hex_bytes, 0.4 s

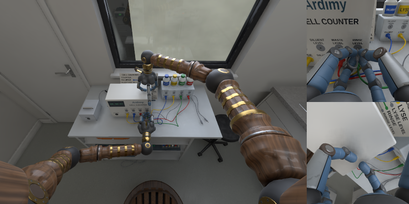R -44 675 673, -4 100 0, 99 4 12, 13, tips 0 -16 163, 146 0 157, 0 16 163, -146 0 157. L -50 824 548, -2 14 99, 71 -70 11, 7, tips 0 14 179, 15 -1 179, 1 -13 179, -12 0 179. Base. Head 0 50. Camera 1745, 0 77 64, 100 0 0

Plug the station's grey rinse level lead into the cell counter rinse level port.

800800800800800800EEE80080080080080080080080080080080080080080784A800800800FFF800800800800800800800800800800800800800800800800800
